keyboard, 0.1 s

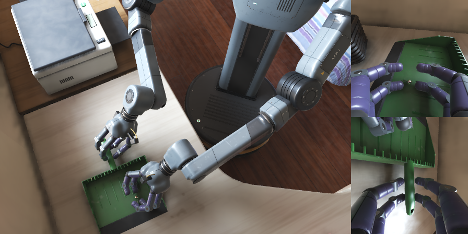R -246 1061 361, -48 74 -46, -67 -66 -36, 25, tips 22 -21 176, 22 23 176, -22 18 175, -22 -19 175. L -148 1086 193, -66 60 -44, -55 0 83, 27, tips 22 23 156, 22 -23 156, -22 -22 155, -22 22 156. Camera 1860, 0 90 43, 100 -1 0

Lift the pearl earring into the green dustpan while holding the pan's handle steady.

R> x15 L> x2
